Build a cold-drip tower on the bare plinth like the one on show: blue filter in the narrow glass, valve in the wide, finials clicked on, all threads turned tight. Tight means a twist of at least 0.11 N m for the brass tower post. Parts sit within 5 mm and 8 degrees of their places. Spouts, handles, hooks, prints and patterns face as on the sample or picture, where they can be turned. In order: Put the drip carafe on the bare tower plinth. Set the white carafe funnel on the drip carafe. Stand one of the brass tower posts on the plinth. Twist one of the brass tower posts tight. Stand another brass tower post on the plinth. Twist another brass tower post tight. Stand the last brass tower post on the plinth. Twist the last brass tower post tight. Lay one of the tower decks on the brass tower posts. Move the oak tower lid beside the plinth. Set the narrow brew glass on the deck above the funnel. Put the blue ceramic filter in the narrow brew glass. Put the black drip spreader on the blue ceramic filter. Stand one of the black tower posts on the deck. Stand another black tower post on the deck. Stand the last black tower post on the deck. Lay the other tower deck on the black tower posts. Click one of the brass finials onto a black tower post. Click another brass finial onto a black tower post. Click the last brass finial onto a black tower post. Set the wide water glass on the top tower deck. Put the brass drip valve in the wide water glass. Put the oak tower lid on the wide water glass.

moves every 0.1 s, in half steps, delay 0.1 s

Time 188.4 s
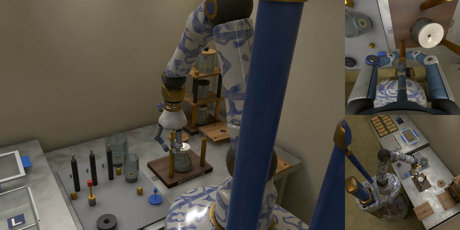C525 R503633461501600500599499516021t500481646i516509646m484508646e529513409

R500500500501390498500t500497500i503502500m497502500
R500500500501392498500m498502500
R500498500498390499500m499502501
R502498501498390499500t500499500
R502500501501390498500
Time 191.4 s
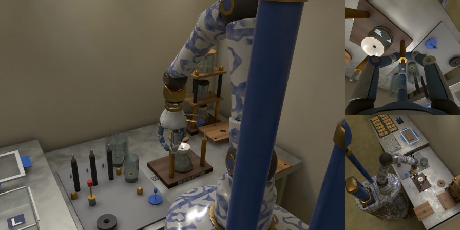C525 R503633461500600499412499452013t500487646i513507646m487507646e536513413

R498498499499610502500i484492491
R500498500499610502500
R500498500499610502500
R500498500499610502500
R500498500500610500500
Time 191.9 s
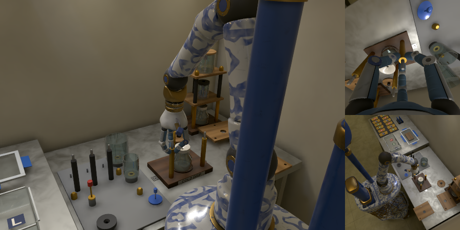C525 R503634461499600499415499552012t500486646i513507646m487506646e534513412

R499498502500608500500
R499498502500610500500
R500498500501610503500
R500498500501610503500
R499498502500610500500
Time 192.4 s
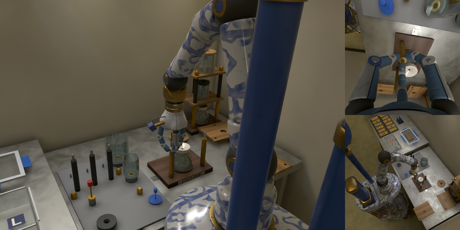C525 R503634461499600500500500600012t500486646i513507646m487506646e532513410

R499498502498610499500
R500498500499610502500
R500498500499610502500
R500498500500610500500
R502498501500610500500
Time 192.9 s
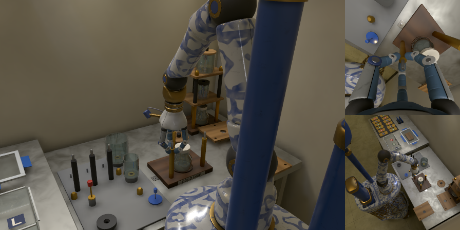C525 R503634461500600500587500550012t500486646i513507646m487506646e530513409

R502498501500610500500
R500498500498610499500
R500498500498606499500
R501500498500588500500
R501500498500562500500
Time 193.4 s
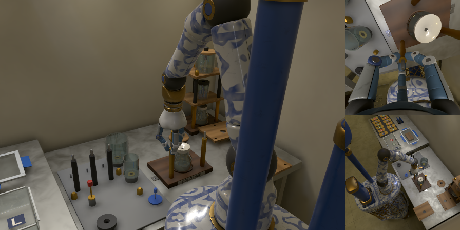C525 R503634461501600500590499457012t500486646i513507646m487506646e527514408

R501498498500532500500
R500498500500512500500
Rt500508496i488496494m509496495
hold
Rt500506498i491496496m507497497
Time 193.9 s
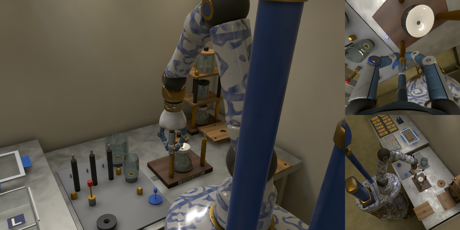C525 R503634461501600500583499444013t500486646i513507646m486507646e526514408

Rt500502499i497498499m503499499
R501500498500496500500t500499500i501500500m500499500
R501500498500476500500t500499500m499500500
R501500498500452500500t500498500i501501500m499501500
R500500500498424499500t500498499i502501499m498502499
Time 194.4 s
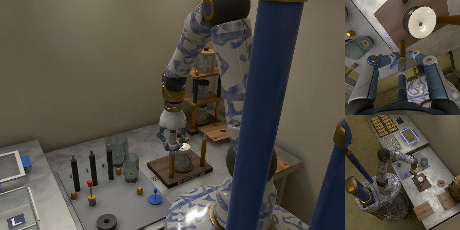C525 R503634461500600500592499460017t500484646i514508646m485507646e527513408

R500500500499402497500t500495500i505502500m496503500
R500500500501394498500t500494500i505503500m496503500
R500498500500392500500
R500498500500390500500t500498500m498502500
R500500500500390500500
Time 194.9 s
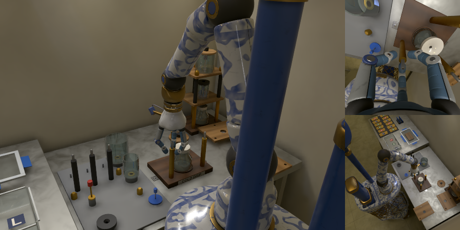C525 R503634461501600500584499555028t500478646i519511646m481510646e529513409

R500500500500392500500
R499498502501392498500
R500498500499392497500
R500500500498390499500
R502500501500392500500
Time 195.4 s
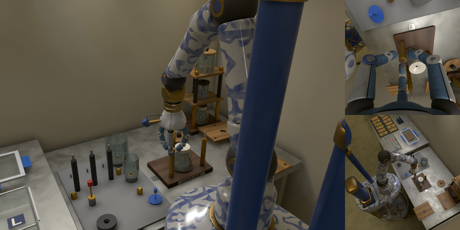C525 R503633461501600501496499600029t500478646i520511646m480511646e532513410

R502500501501390498500
R500498500499392497500
R500500500498392499500
R500500500498390499500
R500500500501390498500
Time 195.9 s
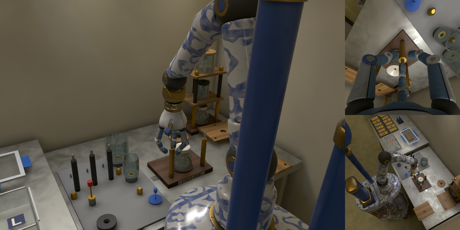C525 R503633461500600500412500548029t500478646i520511646m480511646e534513411

R500500500501390498500
R500500500498390499500t500502500i498499500m502500500
R500498500498390499500t500508500i493496500m507497500
R501498503499392497500t500502500i499499500m501500500
R502500501501392498500t500505498i493496497m506496497
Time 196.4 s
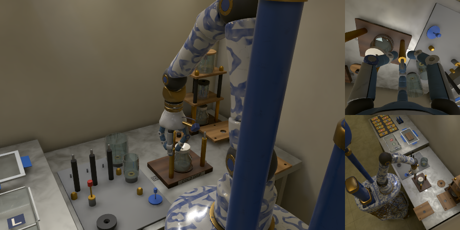C525 R503633461500600500414500449020t500483646i516509647m484510646e536513413

R500500500498394499500t500503500i497498500m502498500e514500511
R501500498498412499500
R500500500500440500500i502501501m501499502
R500500500500490500500t500499500i500499500m499501500
R500500500500536500500t500504498i493496497m506497497
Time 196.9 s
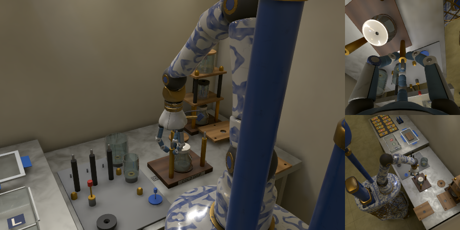C525 R503633461500600499460500408017t500484647i515509647m485508647e538513415

R500500500499574502500t500509495i487492493m512494493
R500500500499598502500
R500500500499606502500t500510496i486494493m511493494
R500498500500610500500t500510495i485493492m512492493
R500498500500610500500t500511495i484493491m513491492
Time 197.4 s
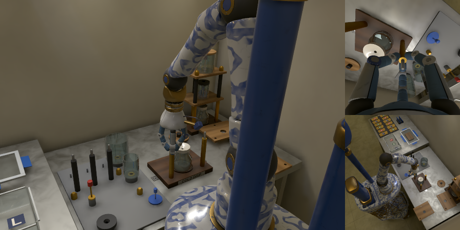C525 R503634461500600499404499472013t500486646i513507646m487508645e536513413

R500498500499608502500
R500498500499608502500
R500498500499608502500
R500498500500608500500
R500498500498610499500
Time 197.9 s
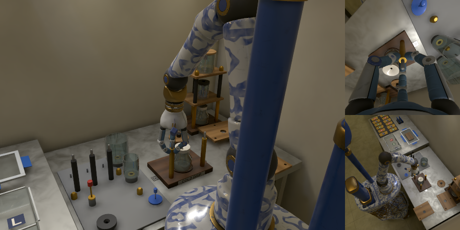C525 R503634461499600499426500567013t500486646i513507646m487508645e534513412

R500498500499608502500
R500500500500608500500
R500500500500608500500
R500498500500608500500
R500498500500608500500
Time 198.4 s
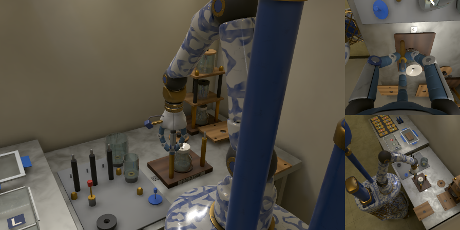C525 R503634461500600500519500598012t500486646i513507646m487508645e532513411

R500500500500610500500
R500500500500608500500
R500500500498604499500
R500500500497584501500
R500500500500562500500
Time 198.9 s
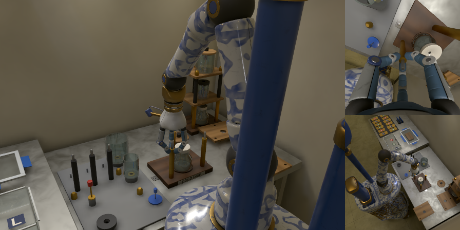C525 R503634461500600499591500541012t500486646i513507646m487508645e529513410

R501500498500534500500
Rt500509496i486495493m510492494
Rt500506497i488496495m507493496
hold
R500500500500502500500t500509495i485495492m510492494
